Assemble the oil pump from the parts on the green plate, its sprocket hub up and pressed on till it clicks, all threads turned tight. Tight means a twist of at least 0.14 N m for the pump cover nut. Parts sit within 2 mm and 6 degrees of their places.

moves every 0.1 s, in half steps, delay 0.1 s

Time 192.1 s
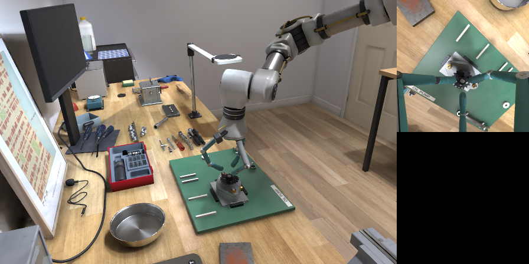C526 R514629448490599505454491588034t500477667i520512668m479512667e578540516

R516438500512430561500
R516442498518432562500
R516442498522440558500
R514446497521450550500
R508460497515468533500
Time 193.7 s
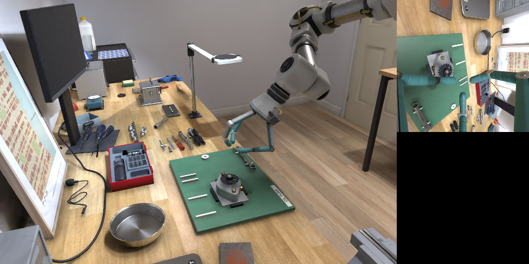C526 R514610448437578497429444543034t500477667i520512668m479512667e593533532

done
